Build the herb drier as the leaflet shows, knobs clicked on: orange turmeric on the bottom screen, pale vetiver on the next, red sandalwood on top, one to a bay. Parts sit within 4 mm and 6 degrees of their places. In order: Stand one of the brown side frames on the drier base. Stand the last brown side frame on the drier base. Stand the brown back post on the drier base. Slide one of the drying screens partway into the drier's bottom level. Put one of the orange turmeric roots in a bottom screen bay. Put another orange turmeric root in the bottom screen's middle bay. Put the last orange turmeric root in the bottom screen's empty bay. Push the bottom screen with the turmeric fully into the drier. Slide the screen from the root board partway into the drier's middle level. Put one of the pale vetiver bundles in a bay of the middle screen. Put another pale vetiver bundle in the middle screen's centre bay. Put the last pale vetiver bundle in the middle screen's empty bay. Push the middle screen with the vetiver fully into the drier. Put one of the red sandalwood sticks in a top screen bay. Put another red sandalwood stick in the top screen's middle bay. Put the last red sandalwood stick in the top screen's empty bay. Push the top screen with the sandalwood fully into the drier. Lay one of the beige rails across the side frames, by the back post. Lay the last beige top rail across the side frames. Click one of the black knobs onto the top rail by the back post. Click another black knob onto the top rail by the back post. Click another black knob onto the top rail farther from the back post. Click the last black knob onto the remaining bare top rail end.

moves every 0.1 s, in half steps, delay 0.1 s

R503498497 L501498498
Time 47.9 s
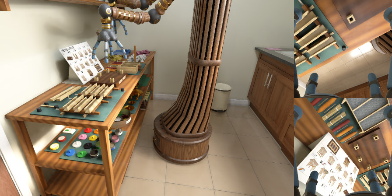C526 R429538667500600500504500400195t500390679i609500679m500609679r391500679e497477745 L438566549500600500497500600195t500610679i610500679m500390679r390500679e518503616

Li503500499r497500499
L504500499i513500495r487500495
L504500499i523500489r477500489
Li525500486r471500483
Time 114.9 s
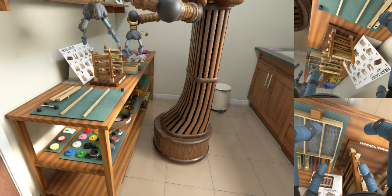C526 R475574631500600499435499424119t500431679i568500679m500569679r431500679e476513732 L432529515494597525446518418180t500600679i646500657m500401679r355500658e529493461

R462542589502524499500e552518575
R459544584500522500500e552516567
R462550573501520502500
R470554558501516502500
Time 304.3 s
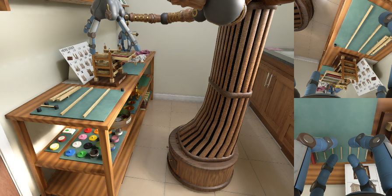C526 R453576661499600500417499444038t500471679i529500679m500529679r471499679e549509707 L463527446494597525446518418180t500600679i646500657m500401679r354500658e559492391

R459546586
R458544586502498499500e476514482
R457544585e469510478
R457544585e466512474
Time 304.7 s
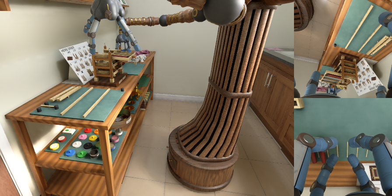C526 R444587681500600500418500443038t500471679i529500679m500529679r471499679e546513705 L463527446494597525446518418180t500600679i646500657m500401679r354500658e559492391

R458546582e460518469
R463552570501500502500e461522465
R471556554e457522464
R484548531
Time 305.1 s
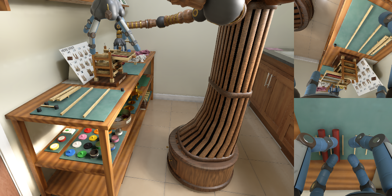C526 R435598699501600499418500443038t500471679i529500679m500529679r471499679e539516699 L463527446494597525446518418180t500600679i646500657m500401679r354500658e559492391

R493536512
R498518501
R499502498502500501500
hold
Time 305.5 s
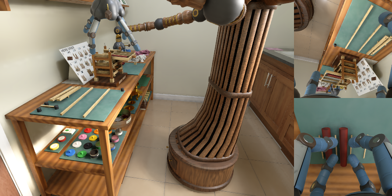C526 R432606704500600499418500443038t500471679i529500679m500529679r471499679e536520696 L463527446494597525446518418180t500600679i646500657m500401679r354500658e559492391

hold
hold
hold
R503498497
R503496495
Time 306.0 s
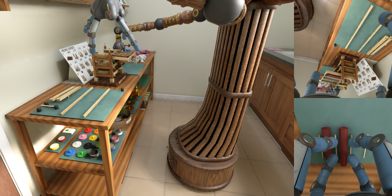C526 R432606704500600500418500443038t500471679i529500679m500529679r471499679e536520695 L463527446494597525446518418180t500600679i646500657m500401679r354500658e559492391

hold
hold
hold
R502510499t500499500i501500500m500501500r499501500
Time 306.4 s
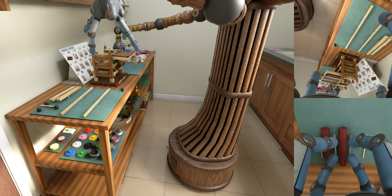C526 R432606703500600500418500443038t500471679i529500679m500529679r471499679e536520696 L463527446494597525446518418180t500600679i646500657m500401679r354500658e559492391

R504524499
R504538499
R502544501
R502536501
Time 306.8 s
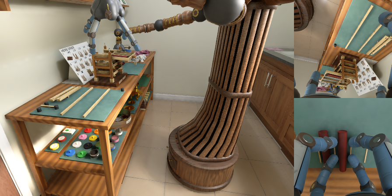C526 R432613703500600500418500443040t500470679i529500679m500530679r470500679e535523694 L463527446494597525446518418180t500600679i646500657m500401679r354500658e559492391

R504524499
R504510499
R504508499m500501500
hold
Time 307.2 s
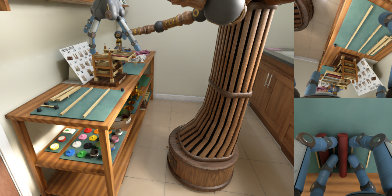C526 R432616703499600500418500443039t500470679i529500678m500529679r470500678e535526693 L463527446494597525446518418180t500600679i646500657m500401679r354500658e559492391

Ri501500501m500502501
Rt500502501i499500501m500499501r502500501
Rt500504501i496500501m500496501r504500501
Rt500505500
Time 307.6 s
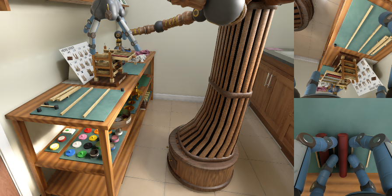C526 R432616703500600500418500443038t500471679i529500679m500529679r471500679e535526693 L463527446494597525446518418180t500600679i646500657m500401679r354500658e559492391

Rt500506500i495500500m500495500r505500500
Rt500502499i494500500m500494500r506500500
Rt500503499i498500499m500497499r502500499
Rt500506497i494499497m500494497r506500497
Rt500510495i490499494m500490494r510501494
